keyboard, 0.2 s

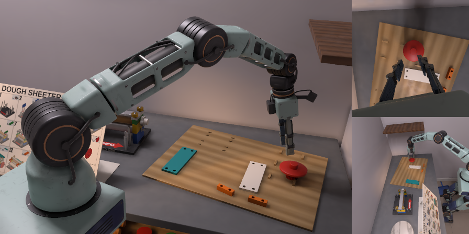R 377 579 1008, 23 97 3, 1 3 -100, 49. Base. Camera 1509, 1 44 90, 100 -2 0

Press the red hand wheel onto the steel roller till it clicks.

> d21 f8 s9 k1 e1 l4
